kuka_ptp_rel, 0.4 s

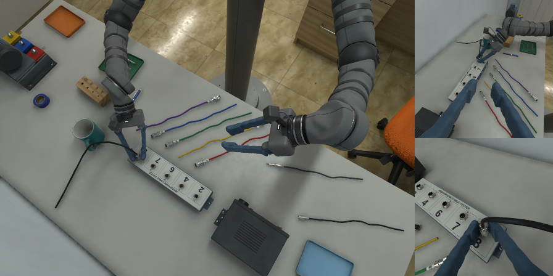R joints 31 38 -28 95 60 -72 29, 685 -283 62, 67 21 -72, 30 -95 1, 17. L joints 65 19 -34 70 -124 108 86, 651 30 293, 2 -80 -60, -99 8 -14, 30. Camera 869 40 897, -32 -11 -94, -18 98 -5

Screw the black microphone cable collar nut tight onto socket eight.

R: PTP_REL {A1 3.09, A2 -22.39, A3 3.42, A4 -7.98, A5 -28.94, A6 -31.08, A7 44.20}
R: GRIP(10.8)
L: PTP_REL {A1 0.05, A2 -0.09, A3 -0.05, A4 -0.17, A5 -0.02, A6 -0.02, A7 -0.05}
